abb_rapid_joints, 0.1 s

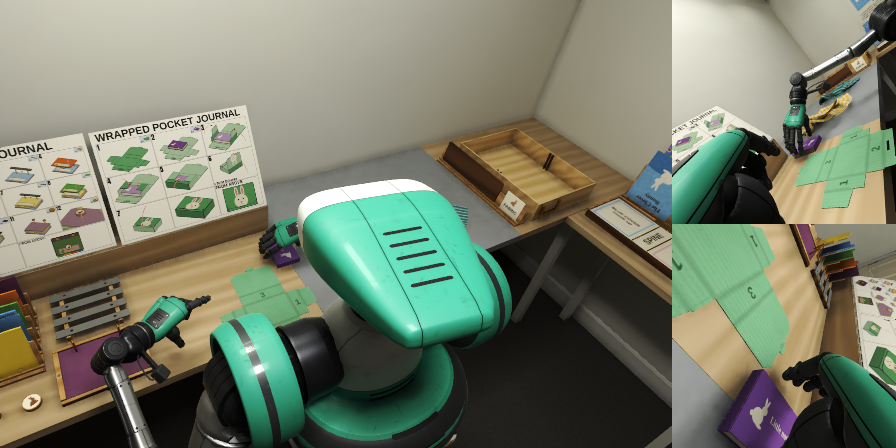R joints 40 22 -28 78 62 -65 -83, 601 -106 33, 45 1 -89, -1 100 0, 96, tips 15 -9 124, 22 101 126, 4 103 125, -12 103 122, -27 98 105. L joints -12 24 22 121 95 -74 -64, 388 215 125, 29 -50 -81, -40 71 -58, 72, tips 15 12 123, 15 -105 124, 6 -44 75, -10 -40 66, -21 -39 60. Torso joints 258. Base. Camera -315 336 1066, 61 -42 -67, -49 -87 10
T_ROB_R: MoveAbsJ [39.7,21.6,-28.3,78.2,61.6,-65.3,-82.6], vmax, fine, tool0;
T_ROB_R: g_MoveTo 95.7;
T_ROB_R: Set_thumb [14.9,-8.9,124.0];
T_ROB_R: Set_index [21.7,101.0,125.8];
T_ROB_R: Set_middle [4.0,102.6,125.3];
T_ROB_R: Set_ring [-12.4,102.6,121.7];
T_ROB_R: Set_little [-27.2,98.4,105.3];
T_ROB_L: MoveAbsJ [-11.8,24.4,22.2,121.1,94.9,-73.6,-63.5], vmax, fine, tool0;
T_ROB_L: g_MoveTo 71.8;
T_ROB_L: Set_thumb [15.1,12.3,123.0];
T_ROB_L: Set_index [14.9,-105.3,123.7];
T_ROB_L: Set_middle [6.0,-43.7,74.7];
T_ROB_L: Set_ring [-9.8,-39.8,66.3];
T_ROB_L: Set_little [-21.4,-38.8,60.0];
Set_torso [257.9];
Set_base [0.0,0.0,0.0];

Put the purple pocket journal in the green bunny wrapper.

T_ROB_R: MoveAbsJ [40.3,20.3,-28.6,74.4,61.0,-62.9,-84.4], vmax, fine, tool0;
T_ROB_R: Set_thumb [15.0,-8.9,124.0];
T_ROB_R: Set_index [20.8,102.2,125.8];
T_ROB_R: Set_middle [4.0,102.4,125.3];
T_ROB_R: Set_ring [-12.5,102.7,121.6];
T_ROB_R: Set_little [-28.1,101.4,104.2];
T_ROB_L: g_MoveTo 72.0;
T_ROB_L: Set_thumb [15.0,12.0,123.1];
T_ROB_L: Set_index [14.8,-105.5,124.2];
T_ROB_L: Set_middle [6.3,-43.6,74.7];
T_ROB_L: Set_ring [-9.9,-39.9,66.6];
T_ROB_L: Set_little [-21.2,-38.8,59.8];
Set_base [0.0,0.1,0.0];
